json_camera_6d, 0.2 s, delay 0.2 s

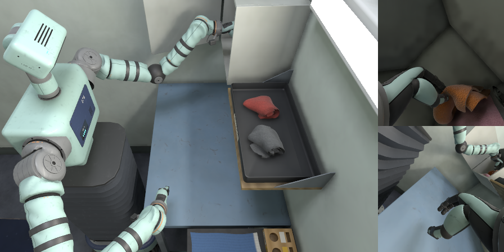R -102 298 1014, 7 46 88, 18 -88 44, 40, tips 13 13 104, 17 65 105, 4 66 105. L 241 -381 1090, 73 45 52, -68 61 42, 4, tips 10 -29 104, 17 -45 105, 3 -47 105. Base. Camera 1072, -2 -63 -77
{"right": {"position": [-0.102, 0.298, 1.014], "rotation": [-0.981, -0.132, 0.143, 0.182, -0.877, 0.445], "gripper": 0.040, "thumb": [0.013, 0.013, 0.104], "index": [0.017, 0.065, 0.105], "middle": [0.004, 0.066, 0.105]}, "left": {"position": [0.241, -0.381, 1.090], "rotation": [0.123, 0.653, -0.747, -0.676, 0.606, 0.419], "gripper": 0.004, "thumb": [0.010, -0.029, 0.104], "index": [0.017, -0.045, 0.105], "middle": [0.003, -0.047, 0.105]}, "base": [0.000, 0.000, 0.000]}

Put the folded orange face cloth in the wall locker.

{"right": {"position": [-0.102, 0.298, 1.013], "rotation": [-0.981, -0.132, 0.143, 0.182, -0.877, 0.444], "gripper": 0.040, "thumb": [0.013, 0.013, 0.104], "index": [0.018, 0.065, 0.105], "middle": [0.004, 0.066, 0.105]}, "left": {"position": [0.233, -0.382, 1.090], "rotation": [0.128, 0.609, -0.783, -0.686, 0.624, 0.373], "gripper": 0.000, "thumb": [0.014, -0.044, 0.099], "index": [0.016, -0.035, 0.101], "middle": [0.004, -0.042, 0.102]}, "base": [0.000, 0.000, 0.000]}
